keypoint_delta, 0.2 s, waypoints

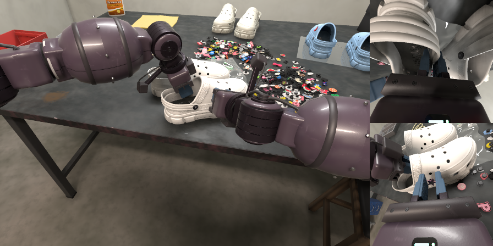R 94 305 429, -21 35 91, 96 24 13, 20. L 1 341 513, 29 92 25, -29 -16 94, 12. Camera 403, 0 68 73, 100 0 0

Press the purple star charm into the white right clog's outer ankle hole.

R499504505516500504479491500 L501501499502502491496498514
